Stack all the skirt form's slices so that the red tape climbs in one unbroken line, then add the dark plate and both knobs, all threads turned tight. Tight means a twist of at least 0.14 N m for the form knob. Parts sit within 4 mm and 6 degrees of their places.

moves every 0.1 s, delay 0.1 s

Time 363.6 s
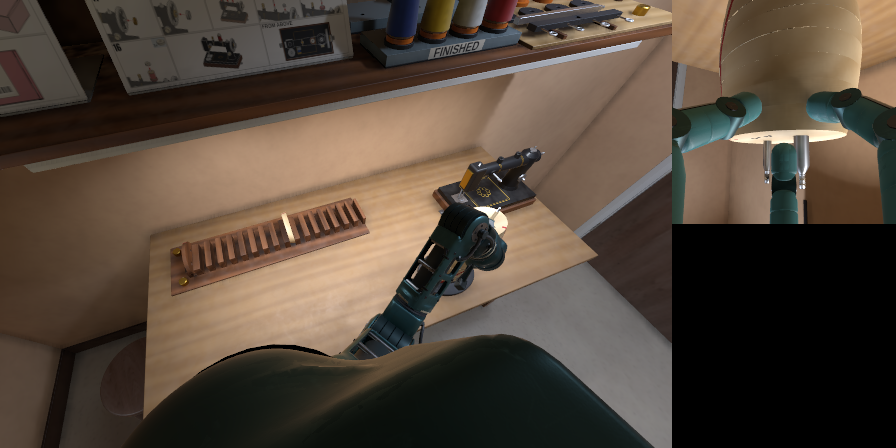C554 R587644344538570560446464576036t500474653i522513652m477513652e521633280 E464554

R502504503
hold
hold
R493493492
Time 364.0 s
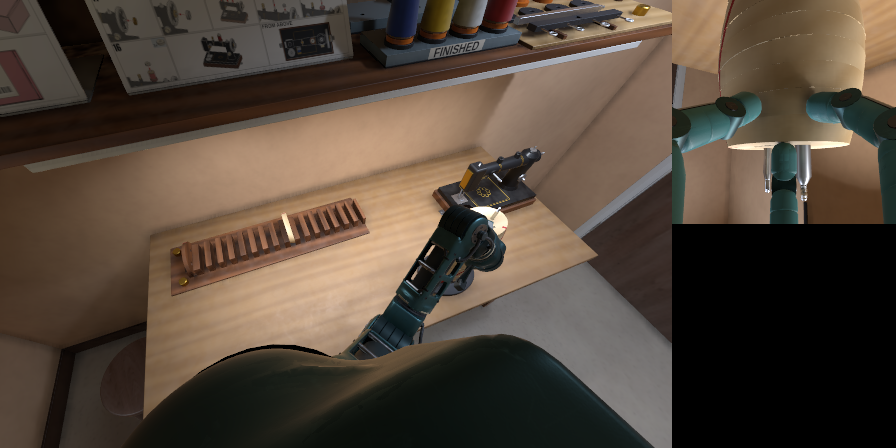C554 R588646345538570560445464576036t500474653i522513652m477513652e521634280 E464554

R483487485
R466488488501498500500
R450494498502496501500
R438504508502494502500
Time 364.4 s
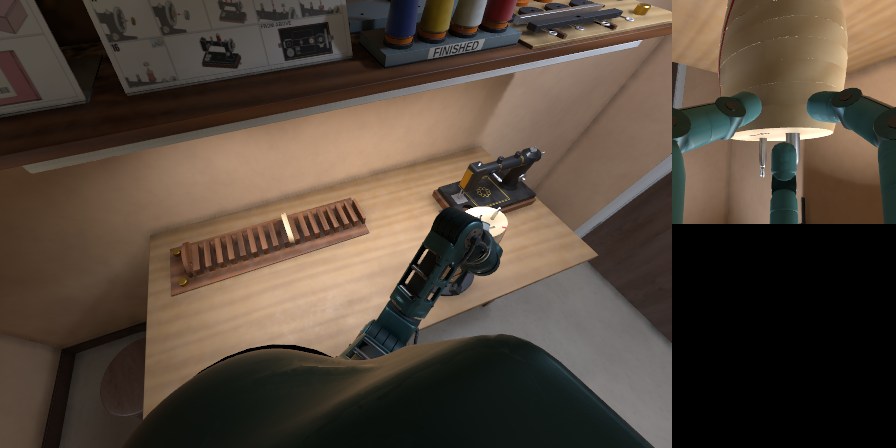C554 R580642341537570561445464575036t500474653i523513652m478513652e517636277 E464554

R435515517502493504500
R439526526502492505500
R444534531501491506500
R447538532500491506500
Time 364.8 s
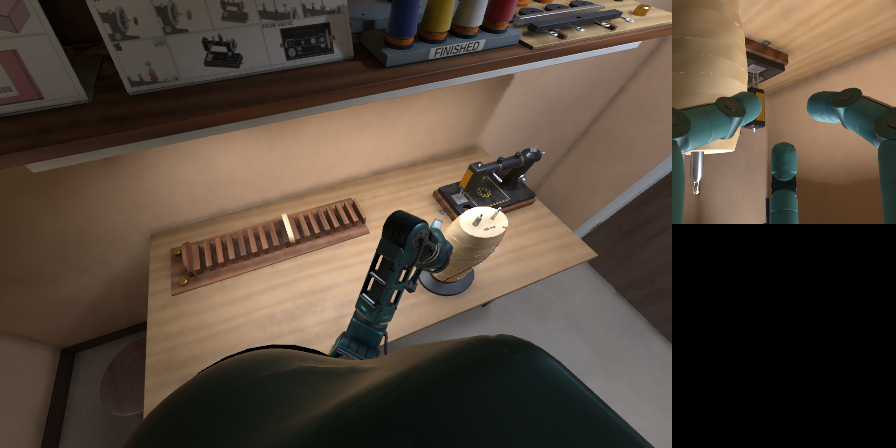C554 R554648347528569566440459569036t500474653i523513652m478513652e506641274 E464554

R446539531500491507500
R444537528501491507500
R441534526501491506500
R439531525502491505500
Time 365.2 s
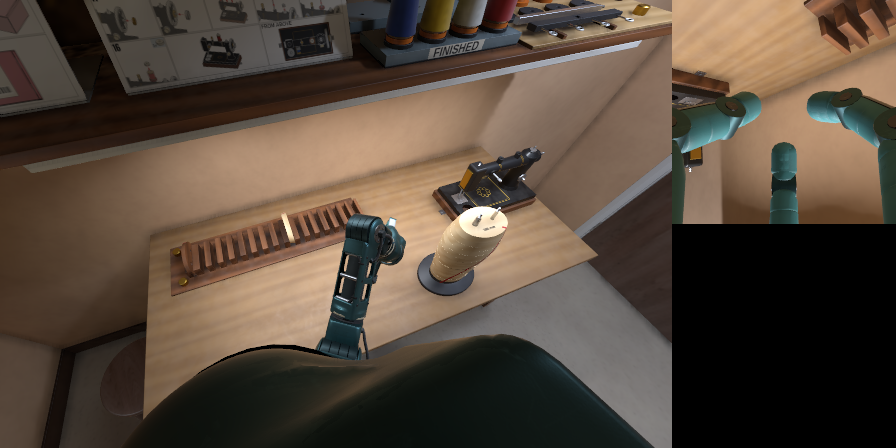C554 R530664360513571569436453560036t500474653i523513652m478513652e498642273 E464554

R438529525502490506500
R438530524502490506500
R439531524502491506500
R438532523501491506500
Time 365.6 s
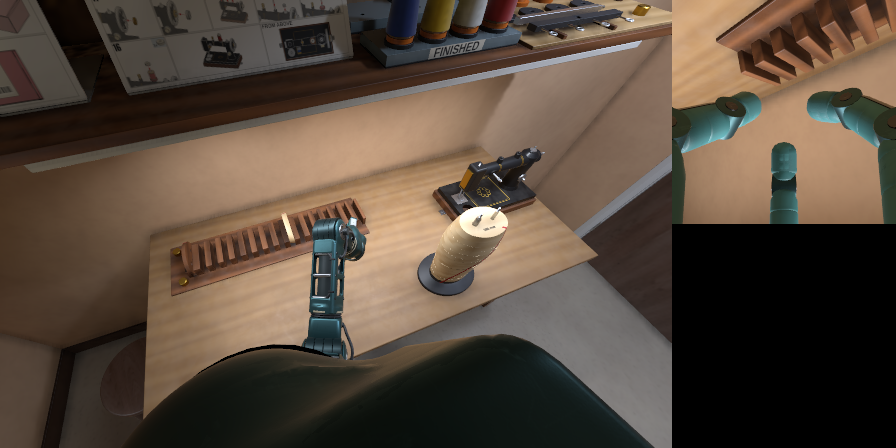C554 R503677371498570571432447550036t500474653i523513652m478513652e492642274 E464554

R439532521501491506500
R439530518502492506500
R441527515502492506500
R451519511502493505500
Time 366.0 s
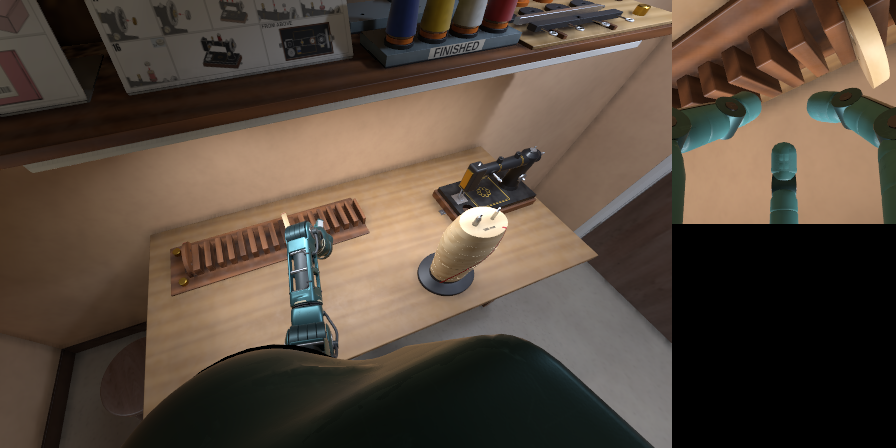C554 R477691379484568572431440541036t500474653i523513652m478513652e485639280 E464554

R465512508502495504500
R482505504
hold
hold
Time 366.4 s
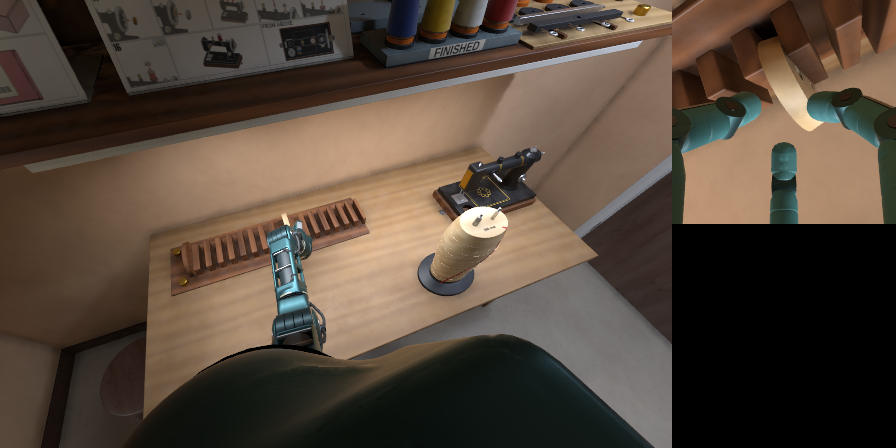C554 R460697383475565572432436535036t500474653i523513652m478513652e480636285 E464554

hold
hold
hold
hold
R500501501
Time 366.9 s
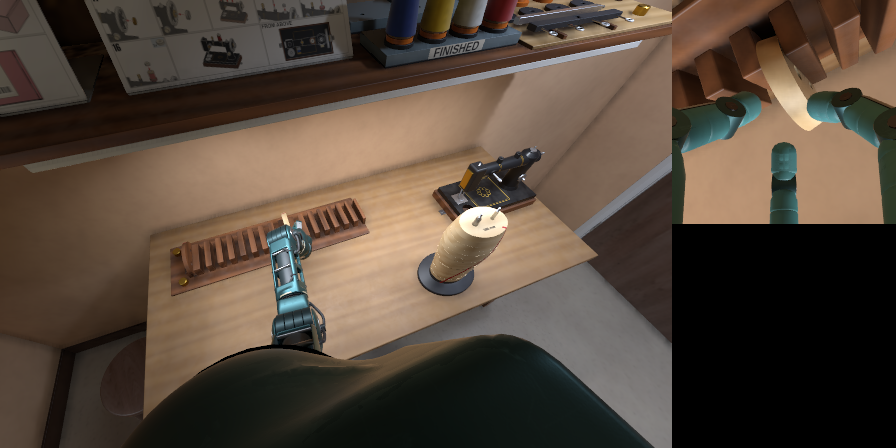C554 R460697383475565572432435534036t500474653i523513652m478513652e480636285 E464554

hold
hold
hold
R497504505
R495509510499500499500
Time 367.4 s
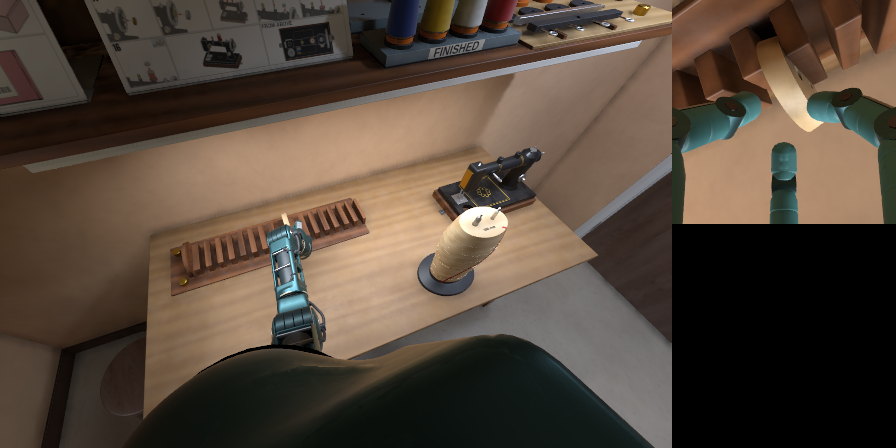C554 R460697383475565572432435534036t500474653i523513652m478513652e480636285 E464554

R495510512
R496509511
R497509510
R497507508
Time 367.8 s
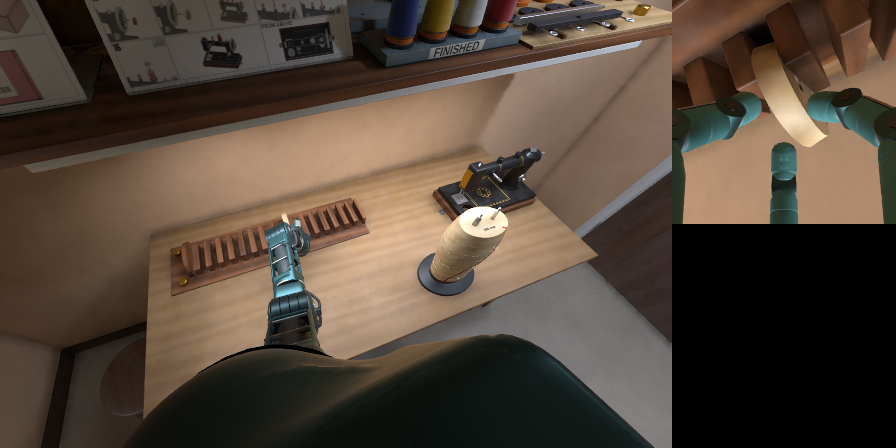C554 R459701387475566571431436535036t500474653i523513652m478513652e478631292 E464554

R498504504
hold
hold
hold
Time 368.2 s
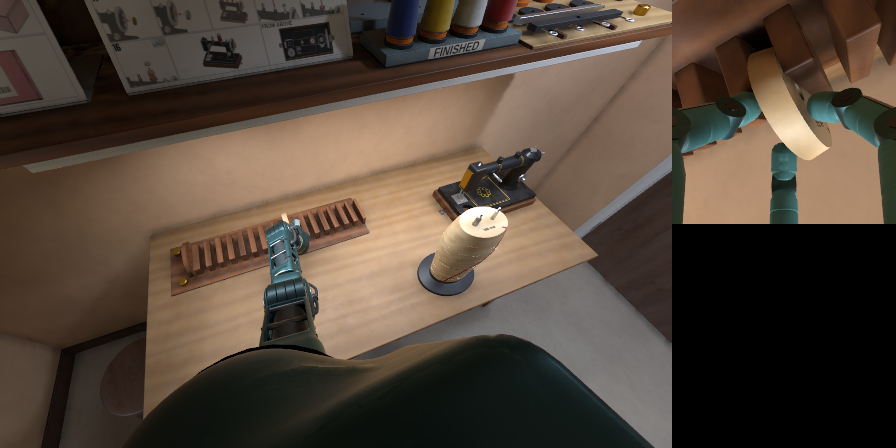C554 R458703390475566571431436535036t500474653i523513652m478513652e476627297 E464554

hold
Rt500506500i496498500m504498500
hold
Rt500506500i496497500m504498500
R501500500500499501500t500506500i495497500m504498500
Rt500501500i499500500m504498500
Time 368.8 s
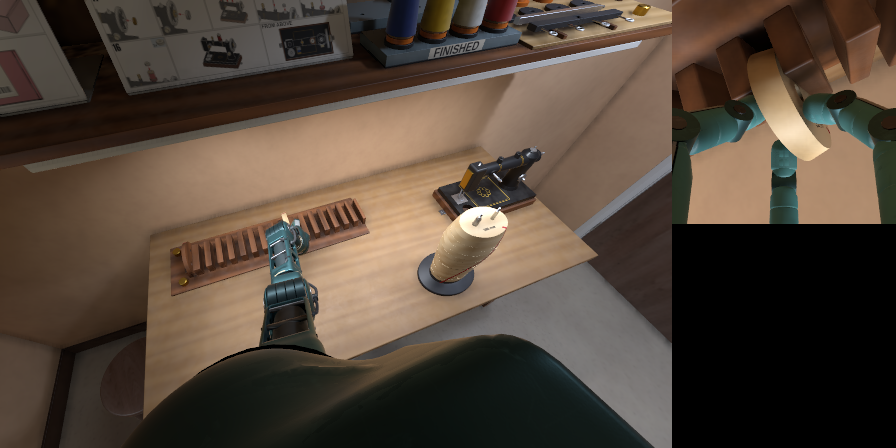C554 R458703390475566571431436535027t500479653i520511653m481511652e476627297 E464554

Rm504498500
R500500501m505497500
Rm505497500
R501500501499499501500m505497499
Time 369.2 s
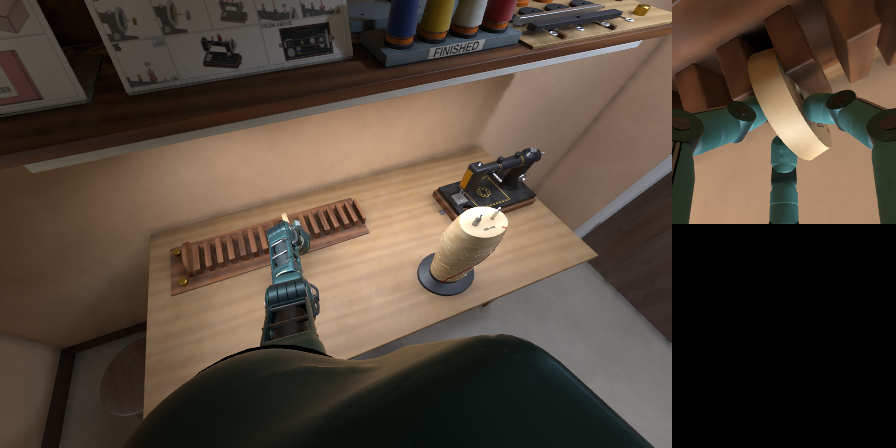C554 R458703390474565571432436534024t500480653i520512653m484509653e476627297 E464554

R502500501499499502500m503498499
R502500501499499503500t500512494i484491492m515491491
R502500501499498503500t500524487i470483481m528484479
R502500501499498503500t500530481i461478469m535480468
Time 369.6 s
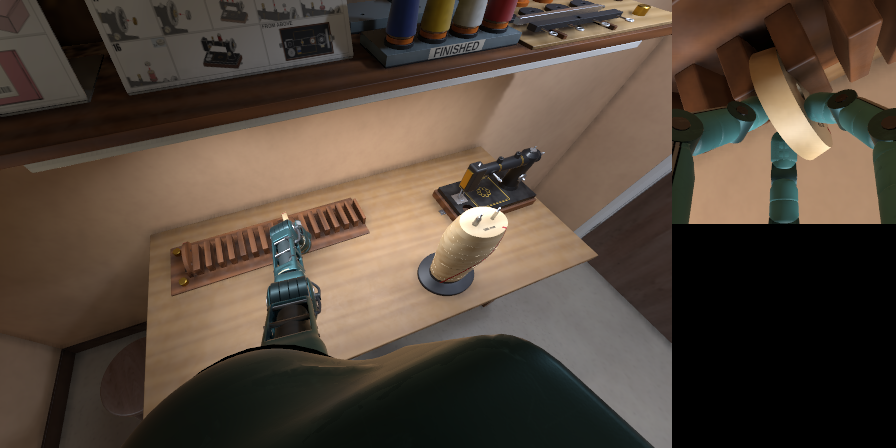C554 R458703390472566570433434534020t500483652i520512653m488507652e478627297 E464554

R502500501t500522485m531482471
R501500501500499501500t500517488m529483473
R501499499500499501500i460477470
R503493493501500501500
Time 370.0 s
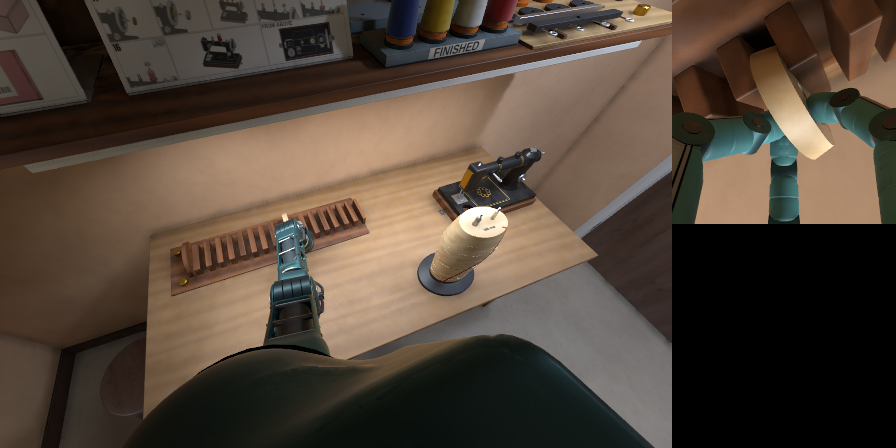C554 R459703390468565569434433533009t500494646i521512653m494504649e479627298 E464554

R505486486503500501500
R507479478505500502500
R510473473506501503500
R520467473508504507500
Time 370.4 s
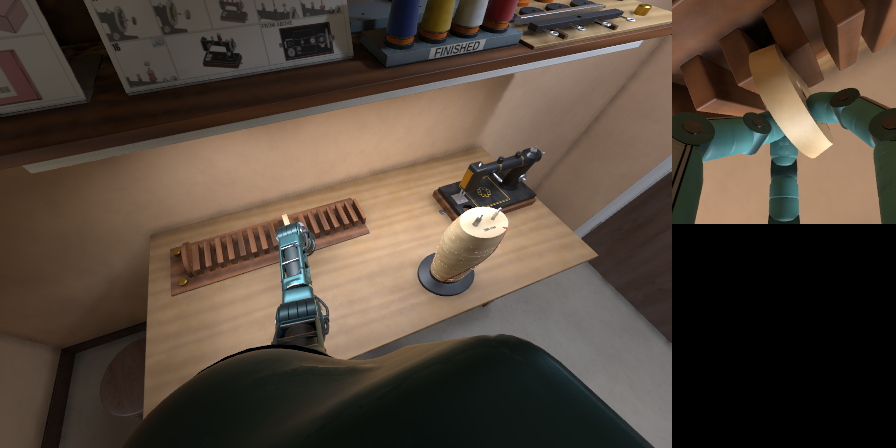C554 R461698385467562571435430531009t500494646i521512653m494504649e482635286 E464554

R533463476511509512500
R545464483511515517500
R554465491511519521500
R558465496511520523500
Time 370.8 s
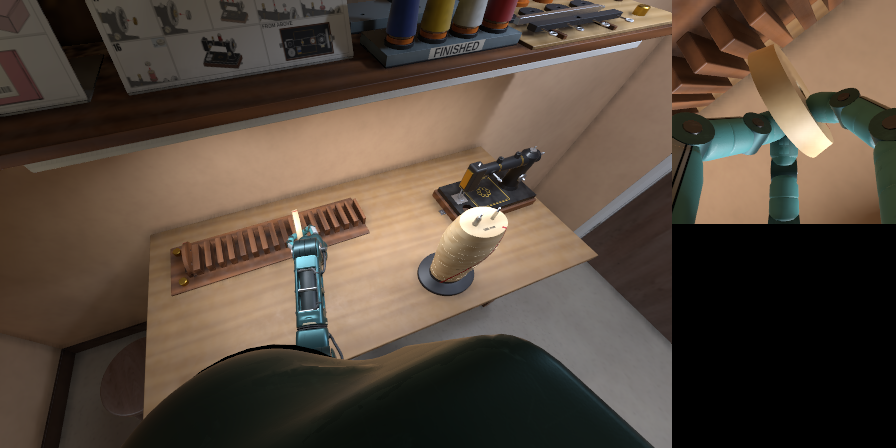C554 R474683375468548582451418529009t500494646i522512653m494504649e489644267 E464554

R559465495511521524500
R559464494511521524500
R559463493511521524500
R560464492512520523500
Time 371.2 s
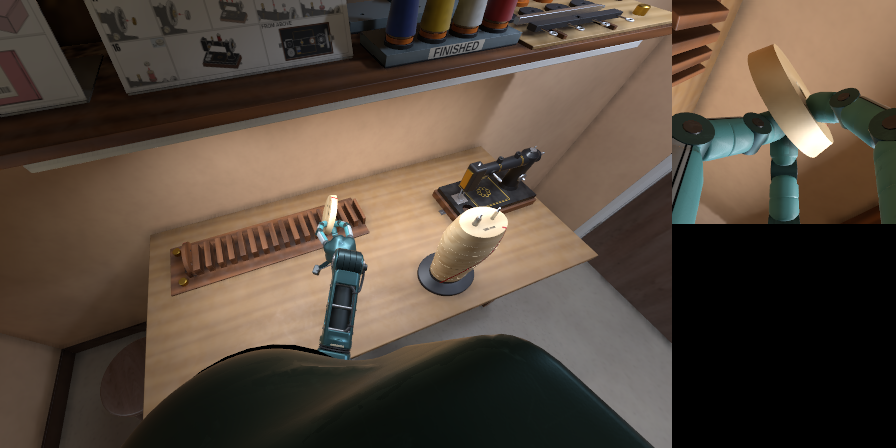C554 R499668373482525595491403524009t500494646i522512653m494504649e494646258 E464554

R560464491512520523500
R560465490512519523500
R559465489512518523500
R559465487512518523500
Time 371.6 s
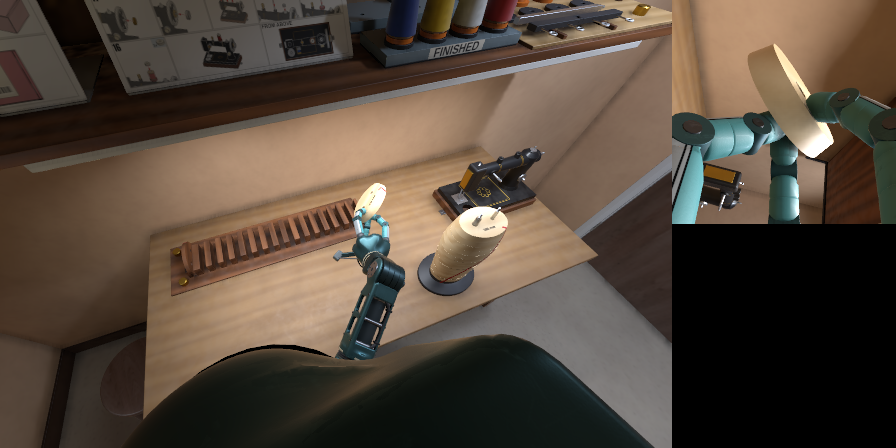C554 R525652370506506600529405504009t500494646i522512653m494504649e498646256 E464554

R560465487512517523500
R560465486513516522500
R560466486513515522500
R559467485513514521500
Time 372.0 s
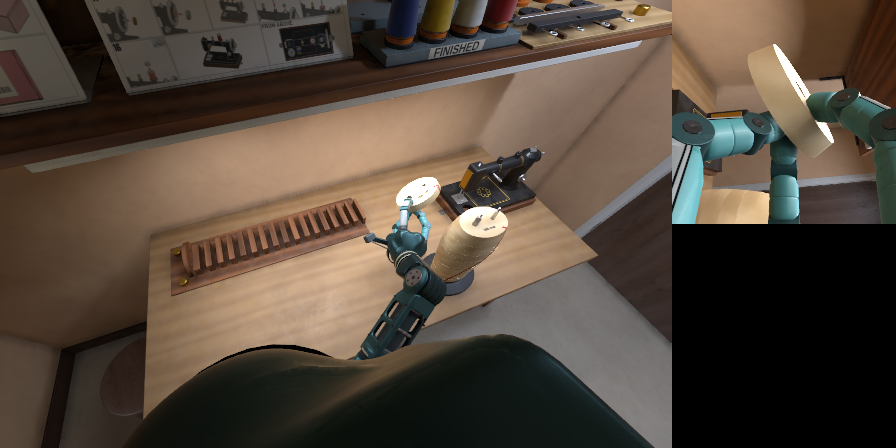C554 R552637364530496595558421478009t500494646i522512653m494504649e504645257 E464554

R557468484512514520500
R547473486510511517500
R535479489508508513500
R520487493505505507500
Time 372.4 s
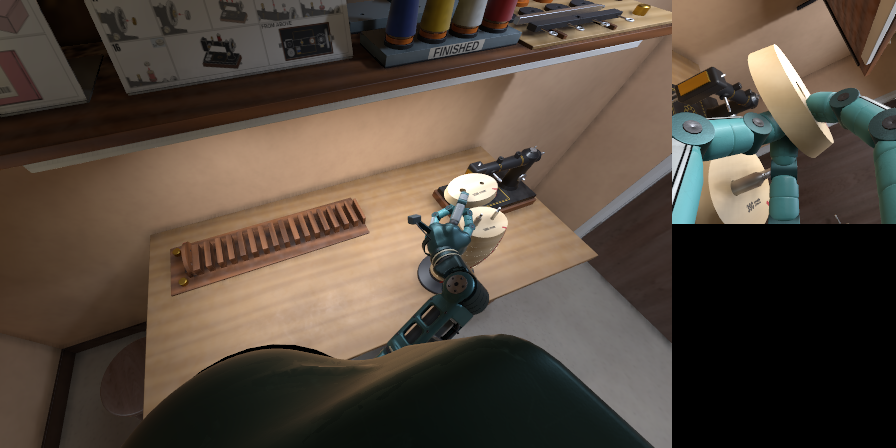C554 R576623357549492587571446455009t500494646i522512653m494504649e512643260 E464554

hold
hold
R499500500
R500501500501500500500
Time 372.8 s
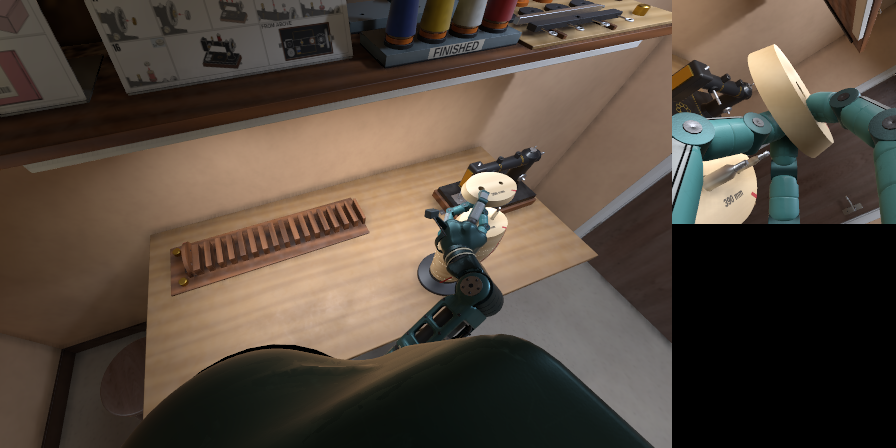C554 R581620356554492584572453449009t500494646i522512653m494504649e515642261 E464554

R504506497
R508512493
R511516491500500499500
R512516490
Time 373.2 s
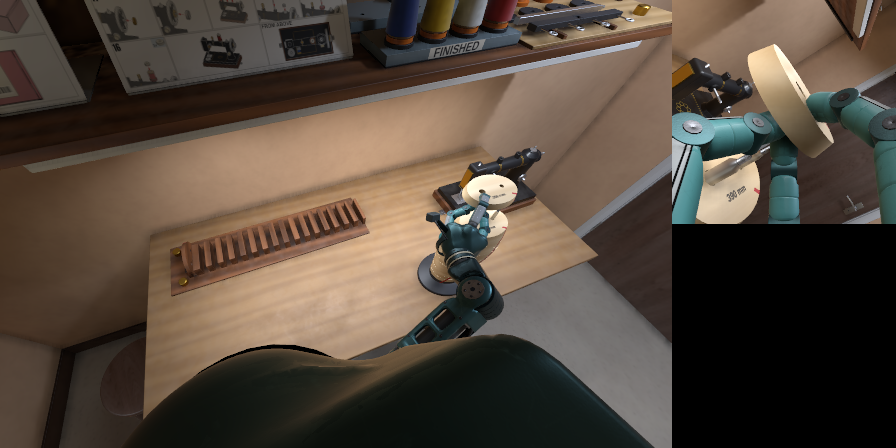C554 R583623354554491584572454449009t500494646i522512653m494504649e515642260 E464554

R511516492
R507516495
R504514498
R501512499
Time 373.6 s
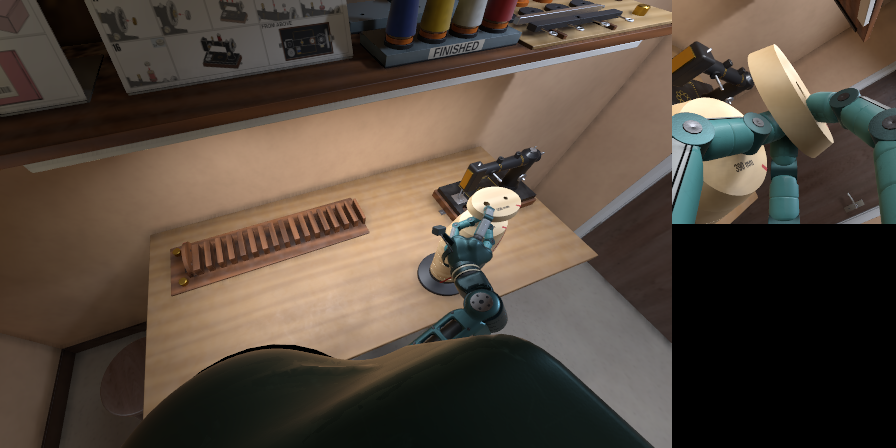C554 R587630351553491584572453449009t500494646i522512653m494504649e515643259 E464554

R500510500
R499509500
R499510500
R500513500
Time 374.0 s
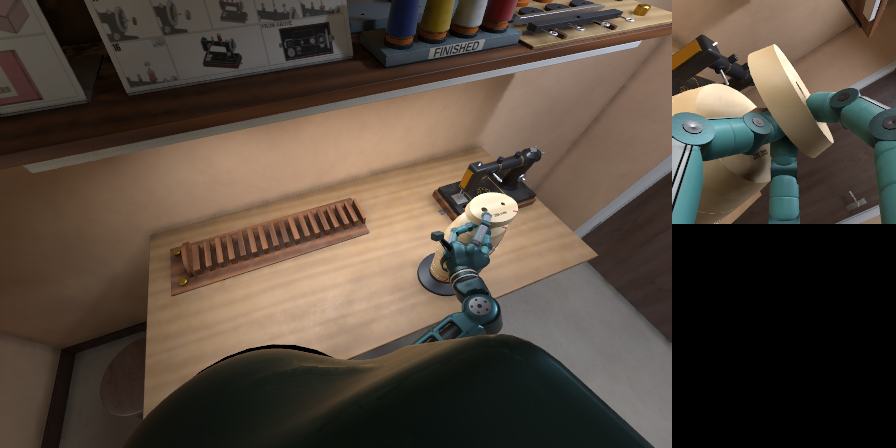C554 R588634351554491584572453449009t500494646i521512653m494504649e515643258 E464554

R500510500
hold
hold
hold
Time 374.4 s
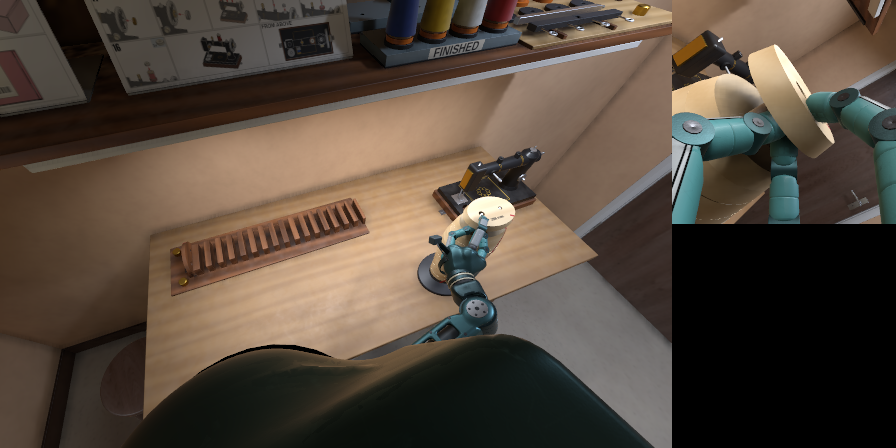C554 R588638351554491584572453449009t500494646i522512653m494504649e514643258 E464554

hold
hold
R498500499
hold
R498500499500499500500
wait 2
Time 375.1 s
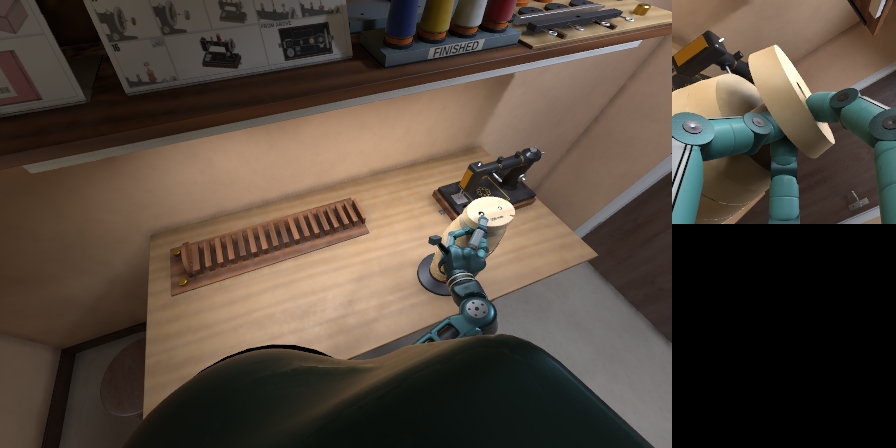C554 R587638351553491584572453449009t500494646i522512653m494504649e514643258 E464554

R498500499499500501500t500515490i461478472m526485476
R498500499497500502500t500504497i473484484m514492488
R498500499495500503500t500488504i491495496m494503500
R498500499494500503500t500480506i501501500m484509504
